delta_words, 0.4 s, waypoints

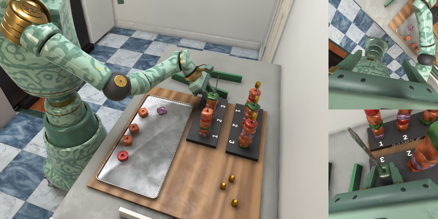R 203 661 755, 66 71 -24, -35 1 -94, 34. L -156 302 904, 0 100 0, 17 0 -98, 110. Base. Camera 1539, 0 69 72, 100 0 0

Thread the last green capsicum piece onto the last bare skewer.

R down 12 away 1 tipaway 0 close 2 L right 0 B500500500
